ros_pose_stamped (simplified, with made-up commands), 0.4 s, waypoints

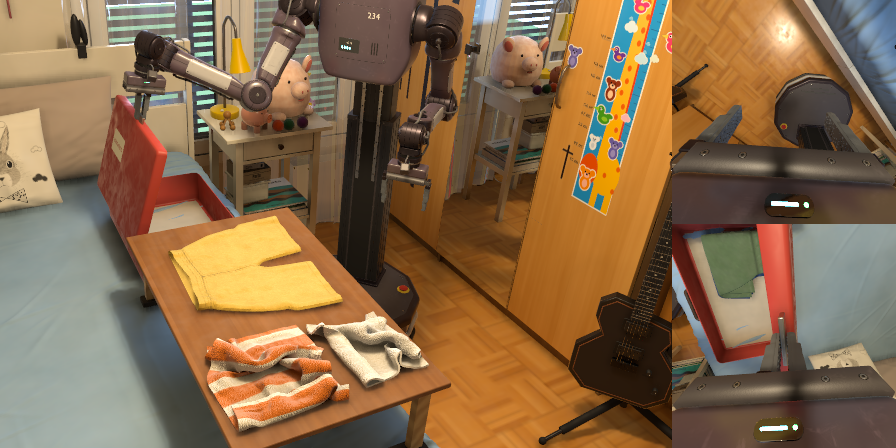R 436 -563 993, 14 -14 -98, 72 -67 20, 8. L 304 219 826, 0 0 -100, 0 -100 0, 110. Base. Camera 2079 562 1751, -83 -26 -49, -33 94 6
right_pose: {position: {x: 0.4360, y: -0.5630, z: 0.9930}, orientation: {x: 0.912, y: 0.398, z: 0.037, w: 0.093}}
right_gripper: {position: 0.0081}
left_pose: {position: {x: 0.3038, y: 0.2191, z: 0.8259}, orientation: {x: 1.000, y: 0.000, z: -0.001, w: 0.000}}
left_gripper: {position: 0.1100}
base: {forward: 0.0000, left: 0.0000, turn_left: 0.000}

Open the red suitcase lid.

right_pose: {position: {x: 0.4735, y: -0.5946, z: 0.9920}, orientation: {x: 0.918, y: 0.396, z: 0.009, w: 0.020}}
right_gripper: {position: 0.0062}
left_pose: {position: {x: 0.3042, y: 0.2190, z: 0.8258}, orientation: {x: 1.000, y: 0.000, z: -0.002, w: 0.000}}
base: {forward: 0.0002, left: -0.0001, turn_left: 0.000}
